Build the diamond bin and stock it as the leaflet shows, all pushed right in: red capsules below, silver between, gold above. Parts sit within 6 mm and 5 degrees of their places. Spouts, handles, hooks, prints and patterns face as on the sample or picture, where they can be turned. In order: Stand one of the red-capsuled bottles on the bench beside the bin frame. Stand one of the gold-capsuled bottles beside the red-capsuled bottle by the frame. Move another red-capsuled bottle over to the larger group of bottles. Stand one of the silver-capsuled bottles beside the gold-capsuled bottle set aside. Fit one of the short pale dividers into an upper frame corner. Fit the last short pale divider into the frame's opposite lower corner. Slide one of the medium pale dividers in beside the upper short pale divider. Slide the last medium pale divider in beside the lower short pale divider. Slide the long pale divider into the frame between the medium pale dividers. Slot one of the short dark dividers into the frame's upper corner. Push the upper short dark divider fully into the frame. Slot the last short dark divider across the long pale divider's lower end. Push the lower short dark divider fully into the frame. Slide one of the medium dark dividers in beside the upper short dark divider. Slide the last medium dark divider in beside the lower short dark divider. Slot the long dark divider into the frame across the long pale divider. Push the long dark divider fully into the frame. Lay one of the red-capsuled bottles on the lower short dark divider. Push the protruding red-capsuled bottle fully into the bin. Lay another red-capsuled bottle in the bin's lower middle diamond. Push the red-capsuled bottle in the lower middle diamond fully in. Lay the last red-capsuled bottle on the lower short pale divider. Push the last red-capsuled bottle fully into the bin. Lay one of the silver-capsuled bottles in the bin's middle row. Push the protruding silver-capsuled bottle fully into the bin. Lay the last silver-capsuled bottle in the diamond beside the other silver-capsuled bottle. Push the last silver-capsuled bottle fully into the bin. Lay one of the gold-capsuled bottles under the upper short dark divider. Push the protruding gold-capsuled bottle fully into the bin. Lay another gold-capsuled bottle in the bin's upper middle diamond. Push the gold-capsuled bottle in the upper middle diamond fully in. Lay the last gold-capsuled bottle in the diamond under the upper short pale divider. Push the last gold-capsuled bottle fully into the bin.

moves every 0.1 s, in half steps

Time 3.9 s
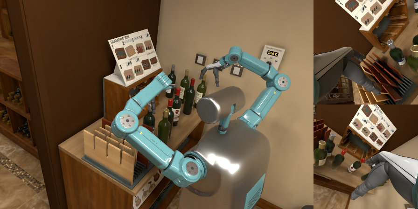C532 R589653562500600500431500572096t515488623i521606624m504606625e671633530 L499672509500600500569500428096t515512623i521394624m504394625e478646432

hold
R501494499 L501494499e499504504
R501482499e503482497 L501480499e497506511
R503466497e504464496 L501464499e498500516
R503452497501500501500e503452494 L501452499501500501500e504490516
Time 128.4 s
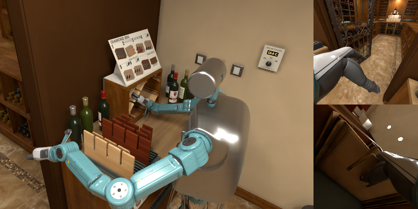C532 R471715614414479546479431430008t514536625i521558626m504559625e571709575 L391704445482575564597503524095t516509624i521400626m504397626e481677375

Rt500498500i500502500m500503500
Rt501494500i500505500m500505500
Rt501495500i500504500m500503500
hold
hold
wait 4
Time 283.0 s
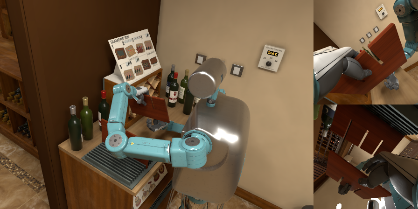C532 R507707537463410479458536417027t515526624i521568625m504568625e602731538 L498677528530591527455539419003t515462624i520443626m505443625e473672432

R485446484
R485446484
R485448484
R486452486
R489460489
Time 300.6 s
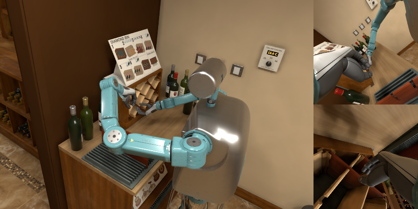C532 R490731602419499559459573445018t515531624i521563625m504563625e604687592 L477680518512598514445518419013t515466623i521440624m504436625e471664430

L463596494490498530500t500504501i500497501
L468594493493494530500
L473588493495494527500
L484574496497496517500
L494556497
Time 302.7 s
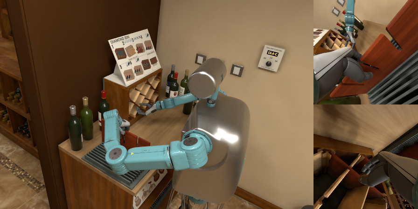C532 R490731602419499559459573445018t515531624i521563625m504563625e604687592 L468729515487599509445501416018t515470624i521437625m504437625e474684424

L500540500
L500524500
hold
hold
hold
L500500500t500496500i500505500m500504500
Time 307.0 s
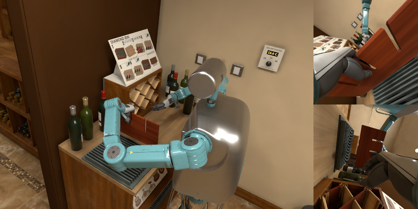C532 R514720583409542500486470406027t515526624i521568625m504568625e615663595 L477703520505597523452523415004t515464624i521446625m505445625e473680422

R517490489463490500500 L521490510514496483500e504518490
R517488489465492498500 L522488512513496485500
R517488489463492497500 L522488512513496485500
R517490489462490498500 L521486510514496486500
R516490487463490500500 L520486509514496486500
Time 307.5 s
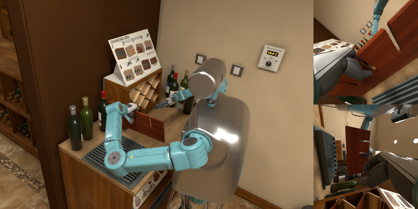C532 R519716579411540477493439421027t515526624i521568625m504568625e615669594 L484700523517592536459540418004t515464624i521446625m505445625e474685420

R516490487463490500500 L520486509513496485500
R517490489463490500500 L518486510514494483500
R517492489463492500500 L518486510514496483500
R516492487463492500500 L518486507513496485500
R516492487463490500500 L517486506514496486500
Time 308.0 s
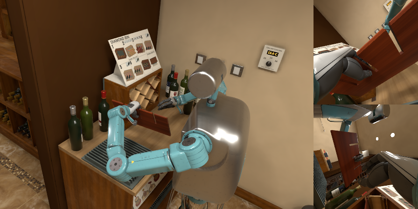C532 R523714575414529458498416446027t515526624i521568625m504568625e615677593 L489696526528583548470555422004t514464624i521446625m505444625e477691419

R516490487463490500500 L517488506514496486500
R516490487463490500500 L516488504514496486500i499515494
R517492489462490498500 L517488503516496485500
R516492487462492498500 L517488503516498485500
R516492487463492500500 L517490503514498486500
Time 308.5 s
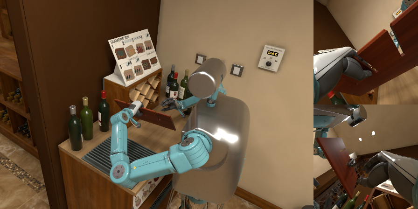C532 R528710572419512443500402478027t515526624i521568625m504568625e615683591 L494693528536571560480569430004t514464624i520446626m505444625e481699417

R516492487463490500500 L517488503514498486500
R516494487463490500500 L518490502514498486500t505481493
R514494486463490500500 L516488502516496485500
R514492486463492500500 L516490502516496485500
R514492486463492500500 L516490502514498486500
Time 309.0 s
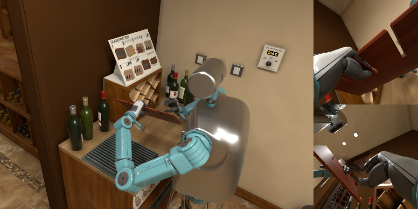C532 R532708568424491435500401513027t515526624i521568625m504568625e616690588 L499689529543557570492580440004t514464624i520447625m505444625e487707416

R516492487463490500500 L516490499514498486500
R514492486463490500500e502514493 L514492500513498487500
R513492485463492500500e502512493 L511492500511498489500
R505488479470494501500 L511494500510500490500
R493486470480494500500 L508494500507498493500
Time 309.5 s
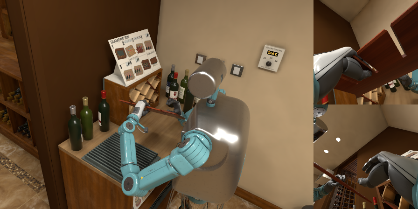C532 R536704564430470436498410544027t515526624i521568625m504568625e617693585 L502687530547544577502586450004t514464624i520447625m505444625e493714417

R489488474489496500500 L506496500504498496500
R493494487 Lt506481493
R497498497 L500500500
hold
hold
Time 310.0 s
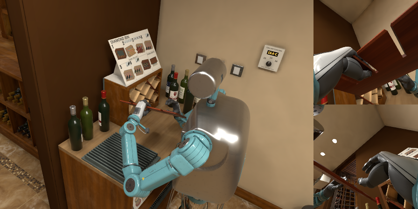C532 R534702560431467436497413549027t515526624i521568625m504568625e617694585 L503686530547542578504587451004t514465624i520447625m505444625e495715417

hold
R508504509499500501500 L513498510502502493500
R518506519499500504500 L524500522504502484500
R524508524497500506500 L531500529506502480500
R525508526496500507500 L531500531505500479500e527516527
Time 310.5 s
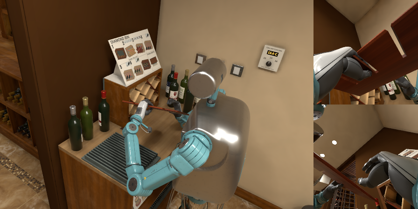C532 R537703564431465436499413550027t515526624i521568625m504568625e617694584 L507686534551535578511588453004t514465624i520447625m505444625e499718421

R522506523497498508500 L531498529504500482500e525512526
R517504520 L527500524504502484500t507481493i500514493m499505498e527514524
R508502511499500504500 L515500513
R503502503499500501500 L504500504501500496500
hold
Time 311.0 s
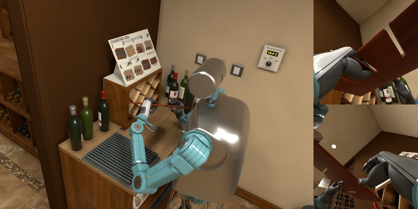C532 R541704568434460437502414551027t515526624i521568625m504568625e617696584 L513686539555527579520587456004t514465624i519447625m503444625e504720426

hold
hold
R492488486500502497500
R483478469499504496500
R475474460
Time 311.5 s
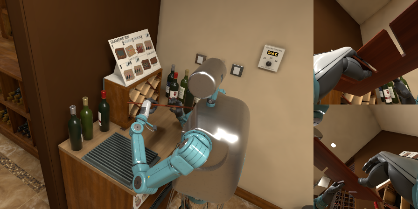C532 R539702565432461438501414552027t515526624i521568625m504568625e618694584 L513686539555527579520587456004t514465624i519447625m503444625e504720426

R468474459
R465474459
R465474459501500499500
R465474459
R467474460
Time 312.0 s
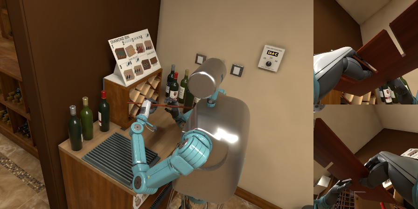C532 R530695553432462438501414552027t515526624i521568625m504568625e616696584 L513686539555527579520587456004t514465624i519447625m503444625e504720426

R469478463
R475480469
R485488481 L500498500
hold
hold
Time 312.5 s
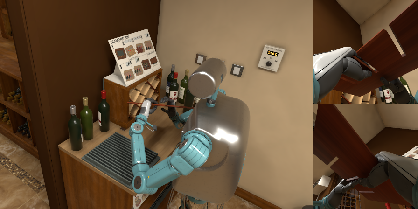C532 R525691547432462438501414552027t515526624i521568625m504568625e614700582 L513686539555527579520587456004t514465624i519447625m503444625e504720426

hold
Rt500505500i500495500m500496500
hold
Ri500495500m500496500
Rt500504500i500495500m500496500
Rt500503500i500495500m500496500
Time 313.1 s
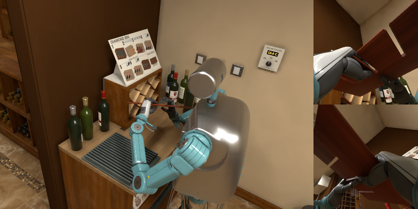C532 R525691547432462438501414551017t515531624i521562625m504563625e614699582 L513686539555527579520587456004t514465624i519447625m503444625e504720426

Rt500503500i500495500m500496500
Rt500504500i500495500m500495500
Ri500495500m500496500
Rt500504500i500494500m500495500
Rt500499500i500499499m500495500
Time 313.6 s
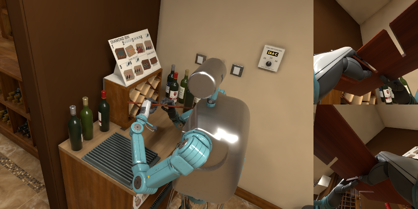C532 R525691547432462438501414551007t516535625i521556626m504557625e614699582 L513686539555527579520587456004t514465624i519447625m503444625e504720426

Ri500500499m500495500
Rt500506498i500495498m500500499
Rt501515495i500490497m500499498
Rt502521493i499486495m500497497
Rt502521492i499485494m500494497
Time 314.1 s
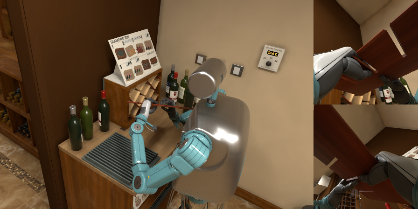C532 R525691547432462438501414551005t515536624i521554626m504556625e614699582 L513686539555527579520587456004t514465624i519447625m503444625e504720426

Rt502520493
Rt502519493
hold
hold
L500500500500500500500t504490497i501507497m500503498
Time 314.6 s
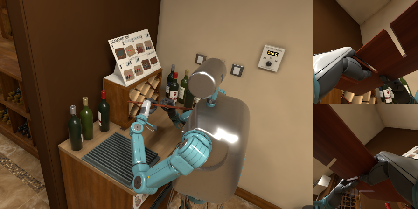C532 R525691547432462438501414552004t516536624i523554625m504555625e614699582 L513686539555527579520587456004t514465624i519447625m503444626e504720426

Lt499500500i500501500m500501500
Lt500501500i500499500m500499500
Lt500501500i499498500m500498500
Lt501501500i499497500m500497500
Lt501502500i499496500m500497500
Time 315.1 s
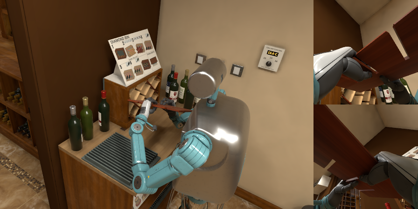C532 R525691547432462438501414551004t515535624i523553625m504555625e614699582 L513686539555527579520587456010t512468625i519445625m503442626e504720426

Lt502507499i500489500m500491499
Lt503511499i501487500m501490499
Lt503510499i502489501m501492500
Lt501504500
Lt500498500
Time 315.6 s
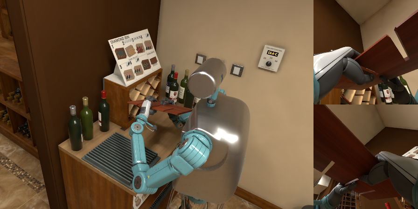C532 R525691547432462438501414551004t514535624i523553625m504556625e614699582 L513686539555527579520587456033t515479624i520431626m504431625e504720426

Rt504520493i497486494
hold
hold
hold
hold
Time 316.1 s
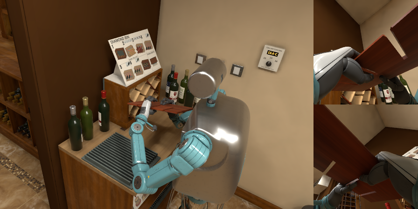C532 R525691547432462438501414551004t514536624i521553626m504556625e614699582 L513686539555527579520587456030t515476624i520431626m504431625e504720426

L494496491
L483488480i501500500
L472478466
Rt505520493 L462472456
L457468450
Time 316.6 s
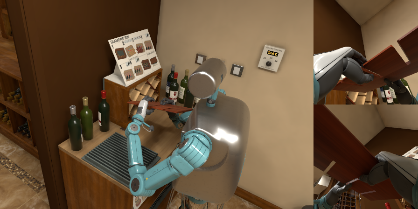C532 R525691547432462438501414551004t514536624i521553626m504556625e614699583 L507682532555527579520587456030t515476624i521431626m504431625e500719421

L455466446t500499501
L461464446e472480457
L470460446
R506504506499502499500 L486460452
R517510520496506499500 L503466463
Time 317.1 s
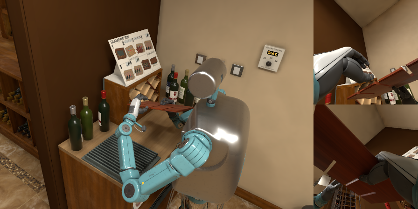C532 R525692547431462438500414552004t515536624i521553626m504555625e614699582 L498672518555527579520587456029t515475625i521431626m504431625e493714410

R521516530494514497500 L509476477
R515518533493522493500 L507488490
R509518533489528489500
R508516534487532490500
R508518534487532490500
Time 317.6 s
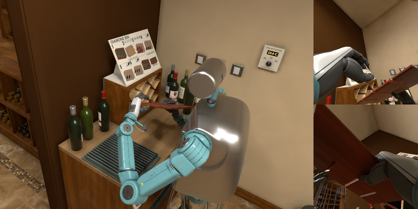C532 R528697557417464457506418557004t515536624i521554626m504555625e620697581 L500669515555527579520587456029t515475625i521431626m504431625e492712407

R507518535487532490500
R508518537487532490500e513500493
R508520537487532490500
R508522537487532487500
R508522537487532487500
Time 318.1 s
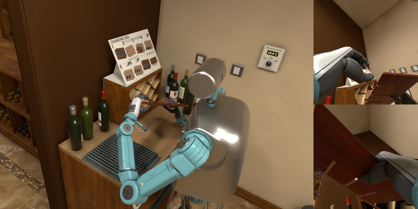C532 R530702568405471488516424563004t515536624i521554626m504555625e624697579 L500669515555527579520587456029t515475625i521431626m504431625e492712407

R509526541487532487500
R511532545489532489500
R511534548490532487500t506520493i499484493m501495498
R511536548489532486500
R511534545490532487500 L500500500
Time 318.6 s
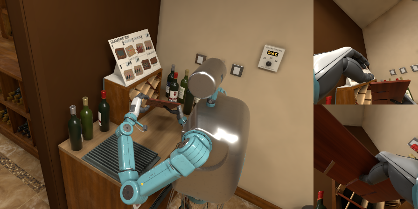C532 R533712582403483520526428565004t516535624i524553626m504556625e627700575 L500669515555527579520587456029t515475625i521431626m504431625e492712407

R509530544492532489500
R511526543493534490500i495484492
R509524541493534490500
R507522538492534491500e490522484
R504520538492532491500e486524486
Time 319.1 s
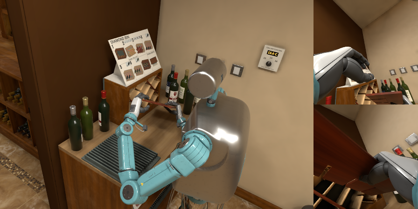C532 R535720595413495550538430560004t515534625i527550624m505557626e627706570 L500669515555527579520587456029t515475625i521431626m504431625e492712407

R497518537494526491500
R485512534497518494500
R483504525499510499500t508521492i492486493
hold
R497498500500502500500
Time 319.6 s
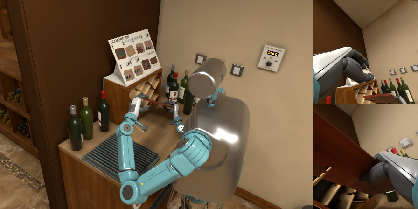C532 R533723603422500562544430556004t515534625i526550625m505556626e623711567 L500669515555527579520587456029t515475625i521431626m504431625e492712407

hold
R500498500
Rt509522492i494486493
hold
hold
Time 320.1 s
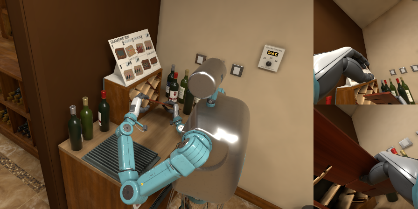C532 R533723603422501562544430556004t516534625i526551625m505556625e623711567 L500669515555527579520587456029t515475625i521431626m504431625e492712407

R497500503497500506500
R494500506493500513500
R493500507493500515500
R493500507491500517500
R493498507491500517500t510522492m500494497
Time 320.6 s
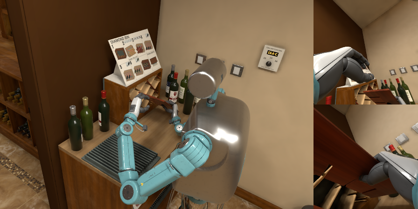C532 R532723604422496563551438560004t516534625i526551625m505556625e621714566 L500669515555527579520587456029t515475625i521431626m504431625e492712407

R493498507491500517500
R493500507491500514500
R494500506493500513500
R497498503
hold
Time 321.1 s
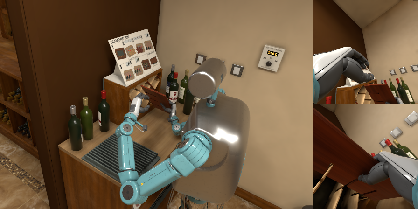C532 R530723606423491563557448563004t517534625i526551625m505555625e618716564 L500669515555527579520587456029t515475625i521431626m504431625e492712407

hold
hold
hold
R499500501503500500500
R499500504509498497500
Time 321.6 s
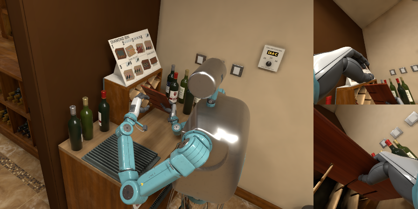C532 R530723606423491563557447563004t518534625i526551625m505554625e618716564 L500669515555527579520587456029t515475625i521431626m504431625e492712407

R499500504511496497500
R499498504513494496500
R497498503511494494500
R497500503510496496500
R499500501
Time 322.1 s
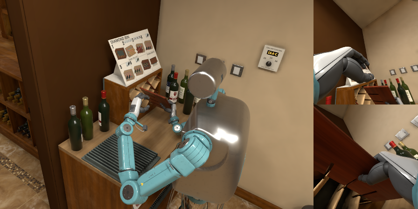C532 R529723607420488558552439559004t518534625i526551625m505554625e618715566 L500669515555527579520587456029t515475625i521431626m504431625e492712407

hold
hold
Rt507522492m500496499
hold
hold
